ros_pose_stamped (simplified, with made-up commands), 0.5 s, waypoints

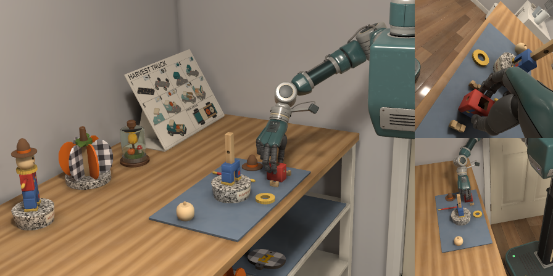R 431 -216 52, -1 0 -100, 15 99 0, 36, tips 15 21 125, 24 73 125, 6 72 125, -10 40 66, -21 39 59. Base. Camera -116 1485 816, 39 -85 -35, -92 -40 -5
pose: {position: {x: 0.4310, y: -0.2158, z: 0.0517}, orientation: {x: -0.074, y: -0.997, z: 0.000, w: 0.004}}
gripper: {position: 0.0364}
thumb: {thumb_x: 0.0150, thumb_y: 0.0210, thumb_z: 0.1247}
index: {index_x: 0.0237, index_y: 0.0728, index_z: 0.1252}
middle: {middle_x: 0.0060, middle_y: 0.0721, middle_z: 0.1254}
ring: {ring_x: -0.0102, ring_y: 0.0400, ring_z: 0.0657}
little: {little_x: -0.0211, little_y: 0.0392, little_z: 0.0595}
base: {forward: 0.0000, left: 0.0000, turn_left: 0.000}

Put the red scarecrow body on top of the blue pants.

pose: {position: {x: 0.4307, y: -0.2160, z: 0.0511}, orientation: {x: -0.074, y: -0.997, z: 0.000, w: 0.003}}
gripper: {position: 0.0145}
thumb: {thumb_x: 0.0172, thumb_y: 0.0437, thumb_z: 0.1192}
index: {index_x: 0.0228, index_y: 0.0623, index_z: 0.1233}
middle: {middle_x: 0.0060, middle_y: 0.0601, middle_z: 0.1221}
ring: {ring_x: -0.0102, ring_y: 0.0400, ring_z: 0.0627}
little: {little_x: -0.0202, little_y: 0.0393, little_z: 0.0561}
